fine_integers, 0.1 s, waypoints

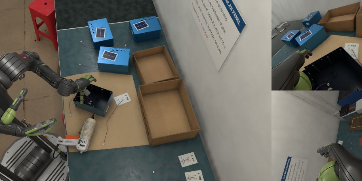R 367 118 1407, 19 98 10, 90 -13 -41, 96, tips 15 -12 123, 21 106 124, 4 106 125, -13 107 122, -28 104 102. L 205 451 833, 17 4 -99, 22 -98 0, 96, tips 15 35 108, 21 -129 108, 4 -129 110, -13 -129 106, -30 -124 85. Camera 756 -16 2083, -24 44 -87, 84 54 4
36664,11822,140677,-13909,-7198,-10737,9600,1494,-1202,12307,2112,10563,12425,395,10632,12533,-1255,10667,12163,-2815,10435,10223,20472,45109,83255,-30921,-3407,-2640,9600,1485,3470,10765,2127,-12855,10807,367,-12912,10957,-1254,-12934,10582,-3029,-12395,8479

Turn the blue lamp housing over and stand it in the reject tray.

36668,11877,140672,-13899,-7195,-10743,9600,1492,-1200,12307,2113,10562,12425,393,10631,12533,-1256,10666,12164,-2816,10434,10224,20899,45166,81255,-30940,-3270,-2692,9600,1485,3541,10754,2131,-12852,10812,367,-12911,10963,-1247,-12948,10615,-3035,-12477,8467
